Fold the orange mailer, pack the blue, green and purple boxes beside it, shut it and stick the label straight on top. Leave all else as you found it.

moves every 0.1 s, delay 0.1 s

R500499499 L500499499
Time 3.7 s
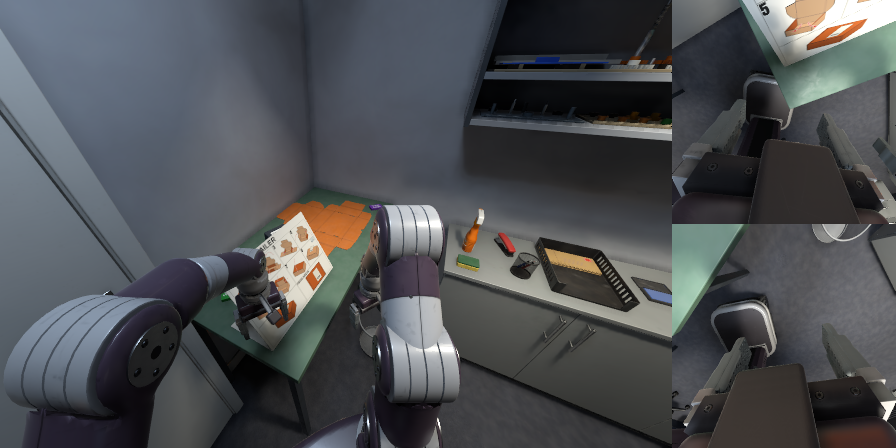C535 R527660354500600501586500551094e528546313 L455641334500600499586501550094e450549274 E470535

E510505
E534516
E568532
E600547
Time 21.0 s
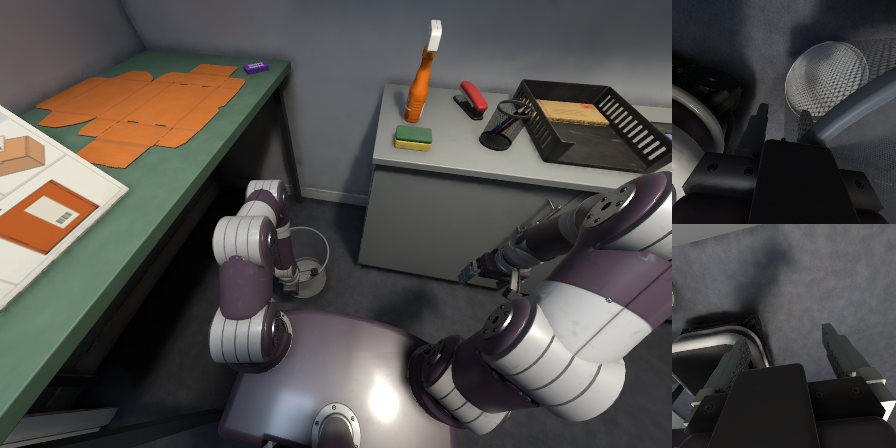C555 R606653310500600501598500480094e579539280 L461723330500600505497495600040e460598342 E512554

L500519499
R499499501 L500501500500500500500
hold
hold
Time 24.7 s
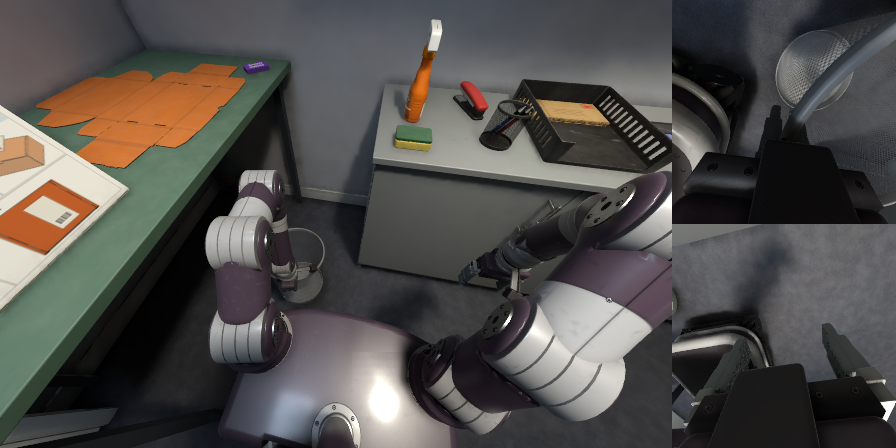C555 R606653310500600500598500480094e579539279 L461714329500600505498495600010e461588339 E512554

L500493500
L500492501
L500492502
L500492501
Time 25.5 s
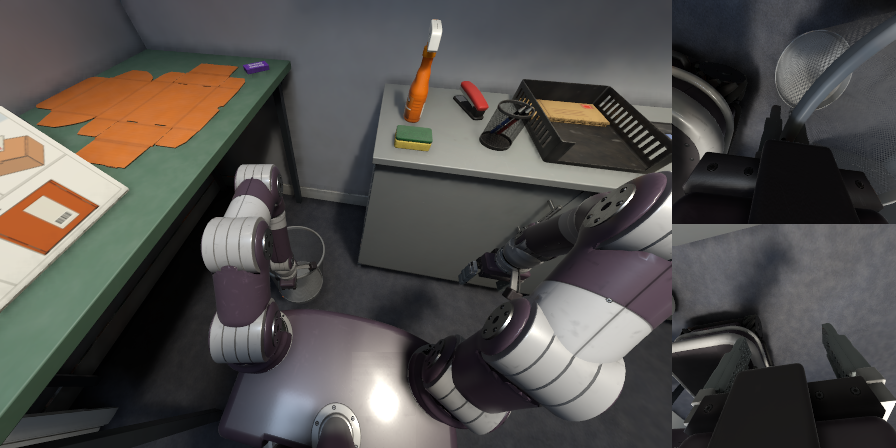C555 R606653310500600500598500480094e579539279 L461709329500600505498495600010e461583338 E512554

hold
L500498501
hold
hold
Re500499500 Le501501505
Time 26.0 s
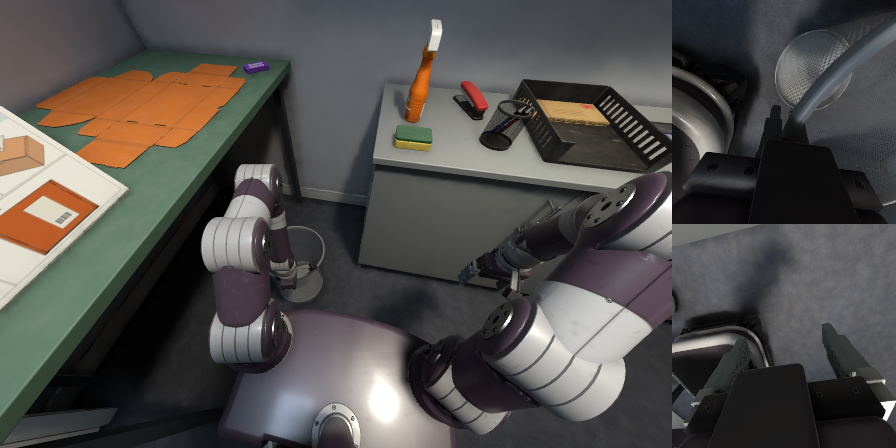C555 R606653310500600500598500480094e579539279 L461709329500600504498496600010e461583338 E512554

Re500500499 Le500502511
Le501501514
Re500502500 Le500504513
Re500502500 Le500504513
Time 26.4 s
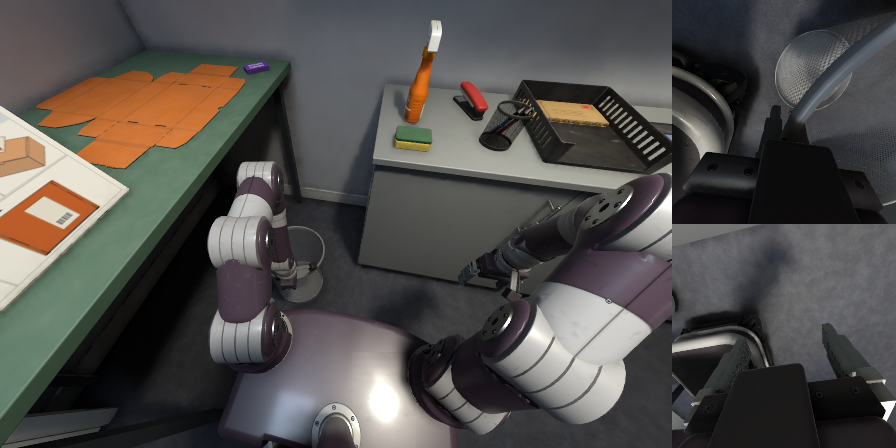C555 R606653310500600500598500480094e579540279 L461710329500600504498496600010e461584341 E512554

hold
hold
L500494512504500500500
L501491523505500501500
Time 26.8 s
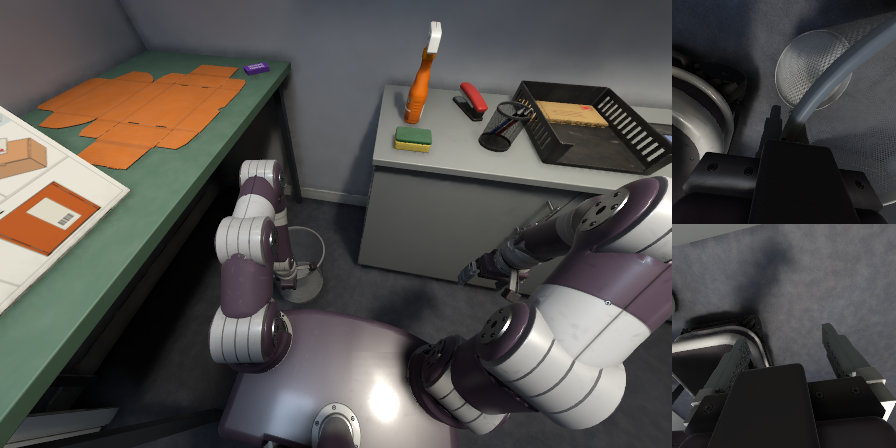C555 R606654310500600500598500480094e579541278 L461710330500600505498495600010e461585344 E512554

L502489534507500501500
L502490537507500500500
L502493541507500499500
L501496541507500500500
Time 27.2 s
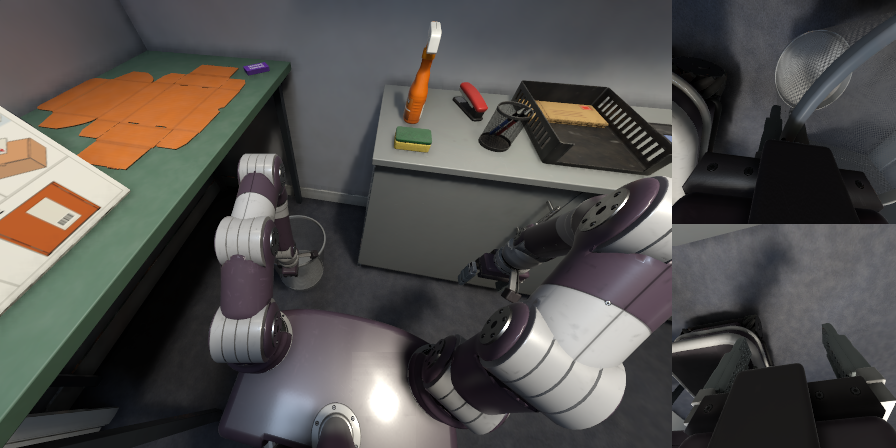C555 R606654310500600501598500480094e579541278 L462707345500600509498491600010e462580344 E512554

L502497541508500501500
L502497541507500500500
L502498541506500500500
L501499541506500500500
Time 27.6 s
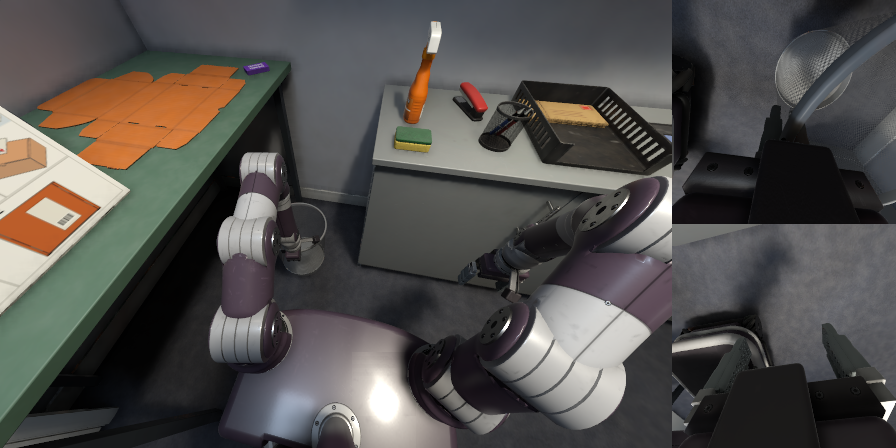C555 R606654310500600501598500480094e579540278 L462708362500599515498485599010e463581344 E512554

L502499540
L502498539
L503498531505500500500
L501498520
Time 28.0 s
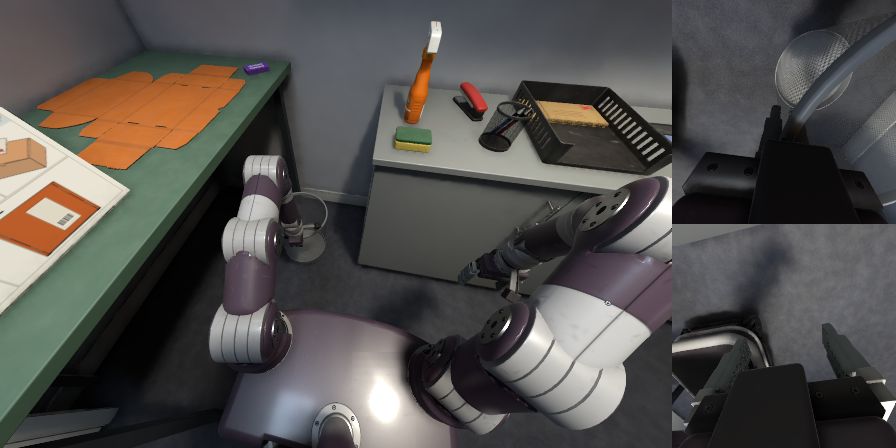C555 R606654310500600501598500480094e579540278 L463708375500599515498485599010e463584346 E512554

L500497514
L500497515
L501498514
L502498518
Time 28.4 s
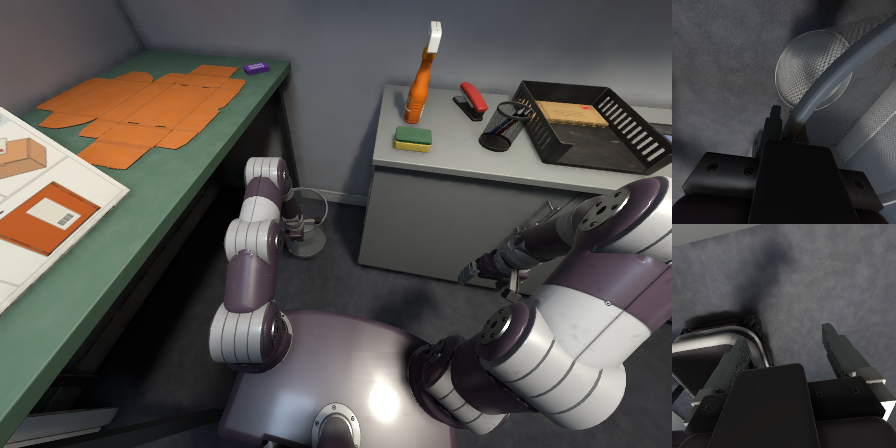C555 R606654310500600500598500480094e579540278 L463708382500599516497484599010e463586347 E512554

L502498527
L502499536
L501499540
L500502539
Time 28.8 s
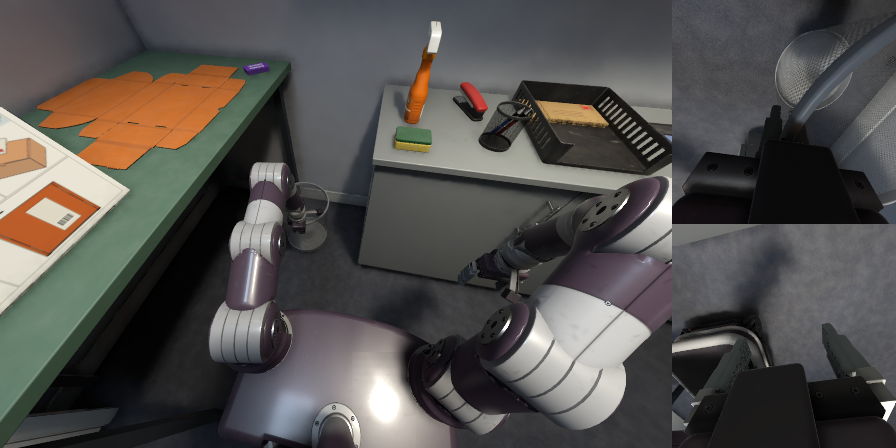C555 R606654310500600501598500480094e579540278 L464709393500599515498485599010e464591348 E512554

L501509537
L501515532
L501517522
L500514513
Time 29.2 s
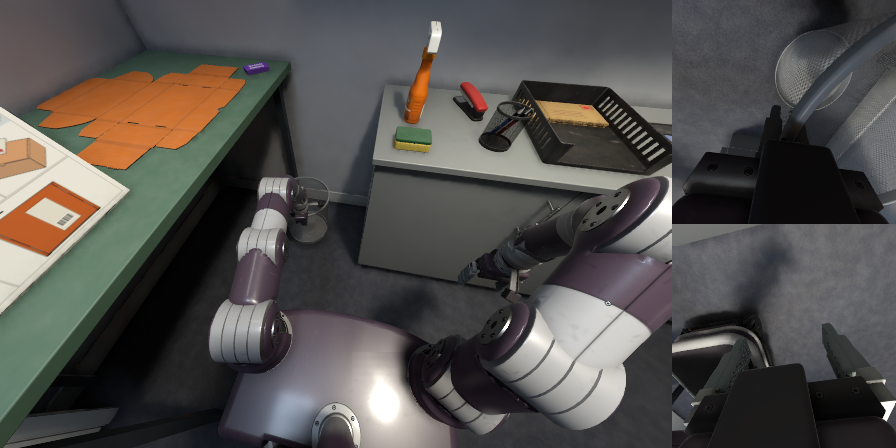C555 R606654309500600501598500480094e579540278 L465715407500599516497484599010e464607350 E512554

L500510506
L499507502
L499505501
L499503501
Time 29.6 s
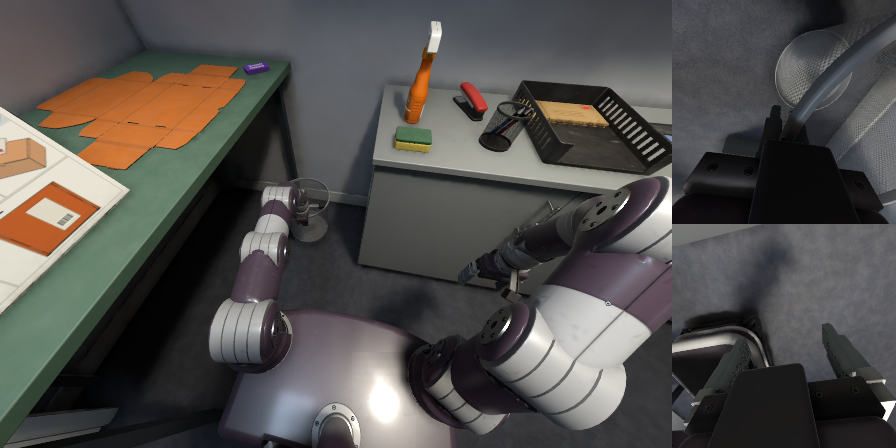C555 R606654310500600501598500480094e579540278 L465719408500599517498483599010e464612350 E512554

hold
hold
L500498500
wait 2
L500499501
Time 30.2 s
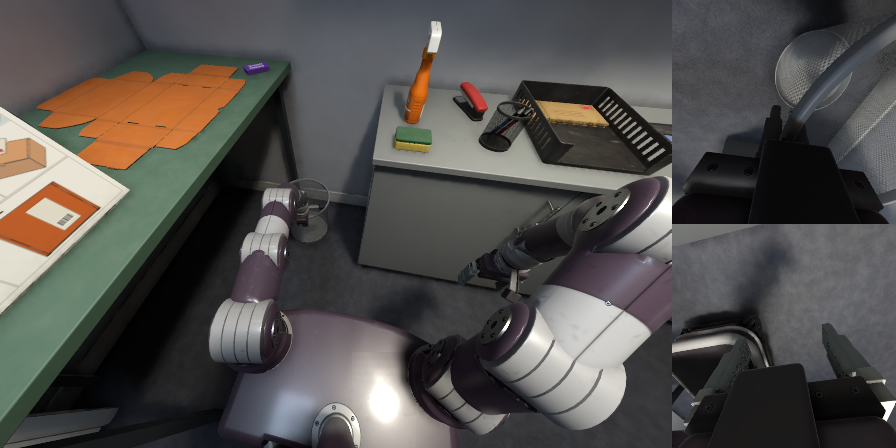C555 R606654310500600500598500480094e579540278 L465720408500599517497483599010e464614350 E512554

L500500501
hold
L500501501500500500539
hold
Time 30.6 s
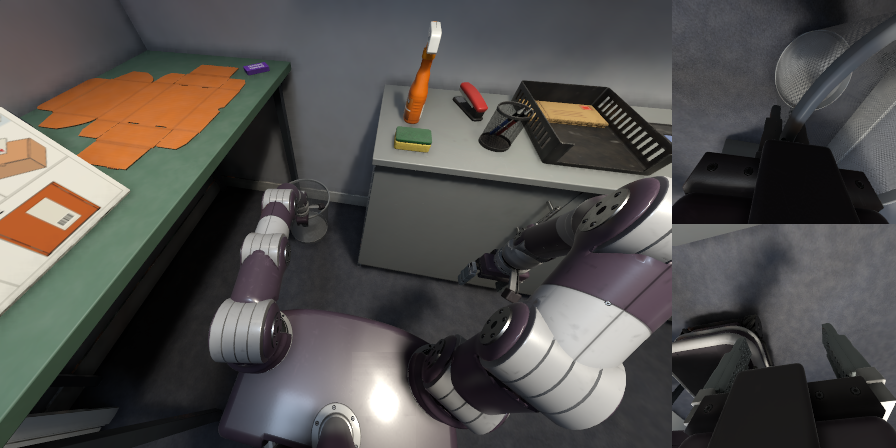C555 R606654310500600501598500480094e579540278 L465721409500599517497483599010e464615350 E512554

hold
hold
hold
hold
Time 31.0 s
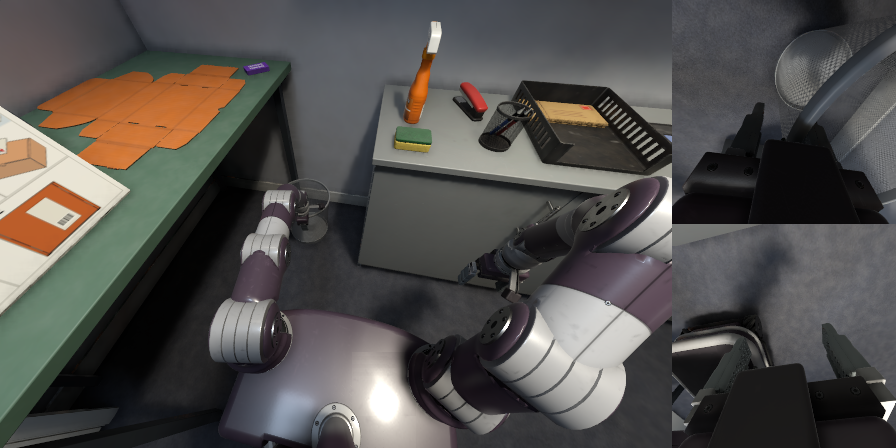C555 R606654310500600501598500480094e579541278 L465721409500599517497483599049e464615350 E512554

L500494498
L500479496
L500463494
L500452492
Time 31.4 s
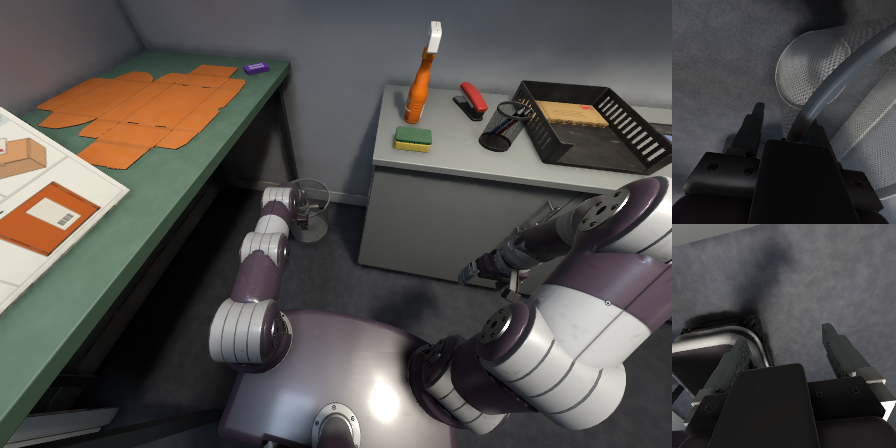C555 R606654310500600500598500480094e579540278 L465716408500598517497483598049e464606350 E512554

L500450491499501501540
L500459492499505501540
L501468493498512502536
L504470490498522503500
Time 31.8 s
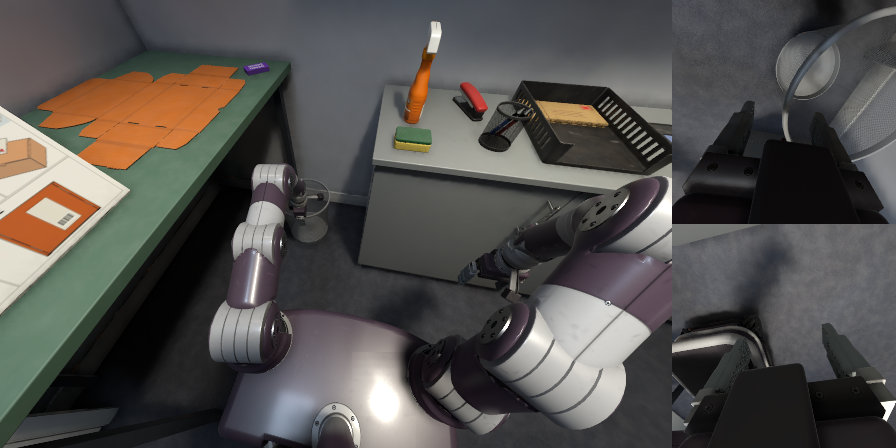C555 R606654310500600500598500480094e579541278 L465698405500598517502483598094e464588348 E512554

L508468486498530505500
L513471482498534505500
L517475479497535505500
L520478476497535505500
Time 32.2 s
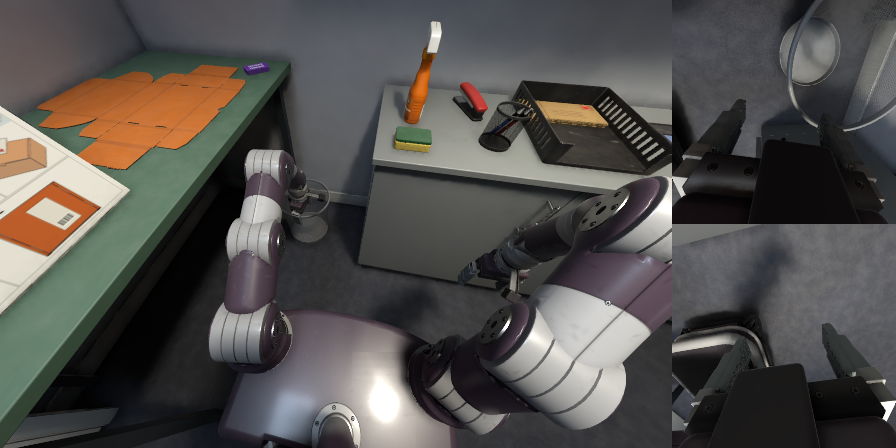C555 R606654310500600500598500480094e579541278 L469686399500599515544486589094e467575344 E512554

L521480475498535505500
L522481475498535504500
L522481475497535504500
L522480475497536504500
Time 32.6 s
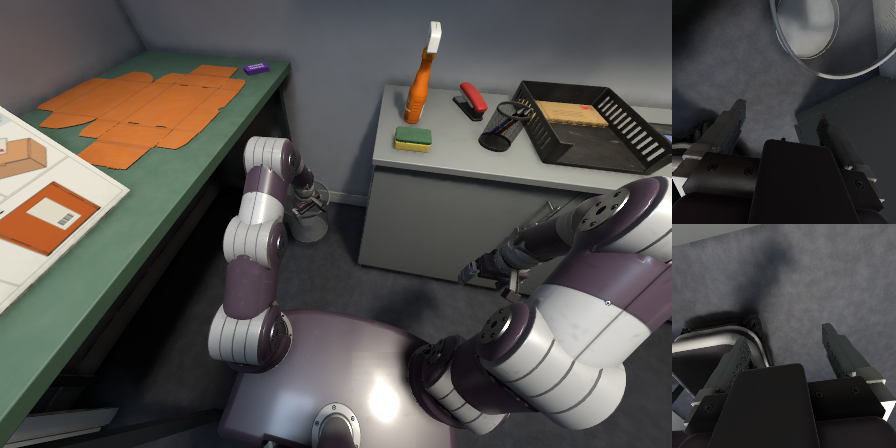C555 R606654310500600500598500480094e579541278 L477678389501599513582492557094e472565338 E512554

R499499500500497500500 L521481474498536504500
R495497502500487500500 L522481474498536504500
R491495504500478500500 L521481475498535503500
R488493506500473500500 L522481475498535503500
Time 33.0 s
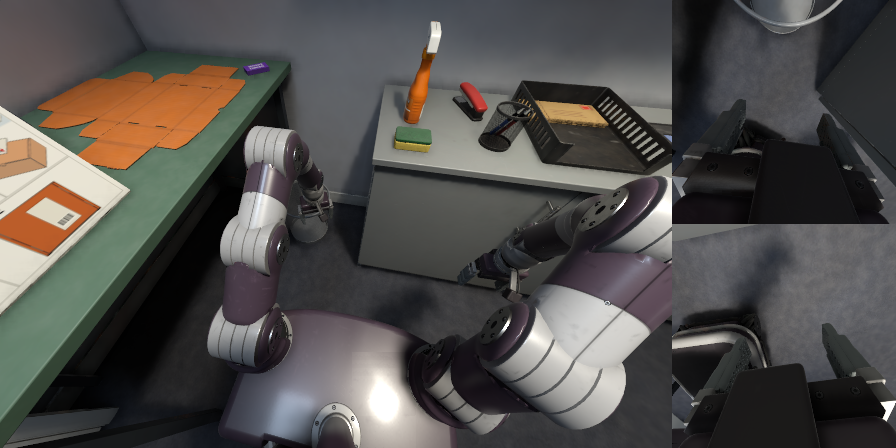C555 R606654310500600500599500488094e578540278 L485672380501599510599498516094e476559333 E512554

R486493507500473500500 L522481474498535503500
R486493507500473500500 L522481474497535503500
R486493507500473500500 L521481474497535503500
R486493507500473501500 L521481475498535502500
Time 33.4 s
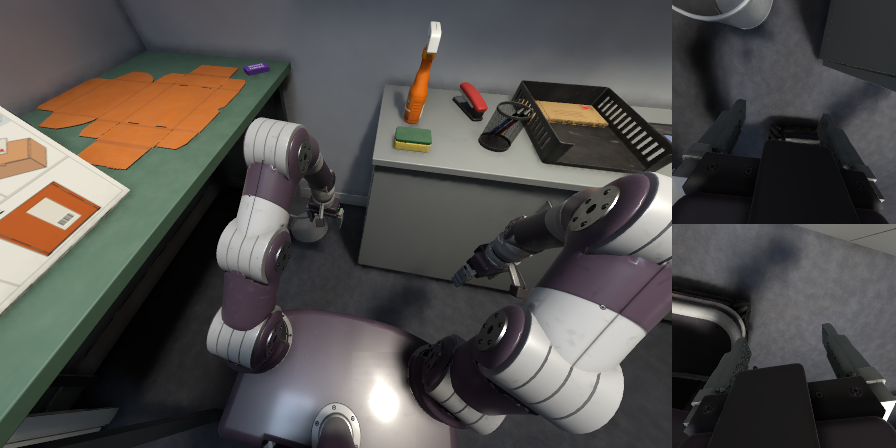C555 R600651313500600500595500531094e574539278 L495663369501600507592502460094e481550323 E512554

R486493507500474501500 L521481475498535502500
R487492507501474500500 L521481475498535502500
R487492507501474500500 L521481475498535502500
R486493507500473501500 L522481474498536501500
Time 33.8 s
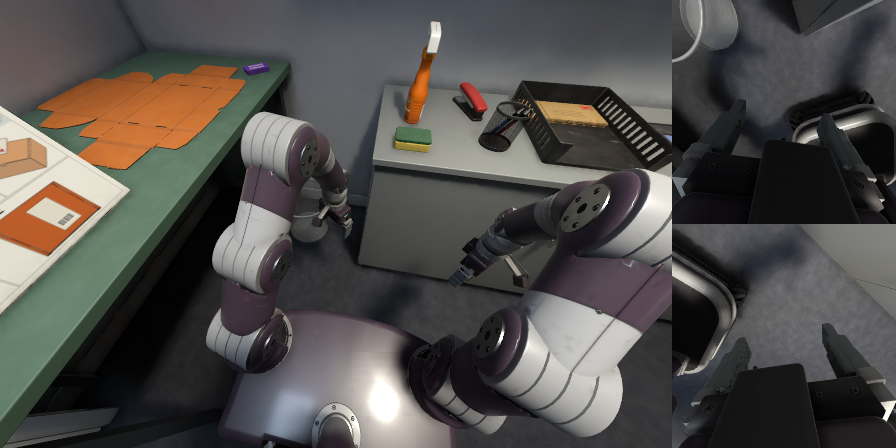C555 R594648317500600500576499565094e570537278 L503655359500600505562503421094e484544314 E512554

R486493507500473501500 L522481474498536501500
R486493507500473500500 L521481475498535501500
R486493507500473500500 L520481476498536501500
R489495505500474500500 L516485480497536501500
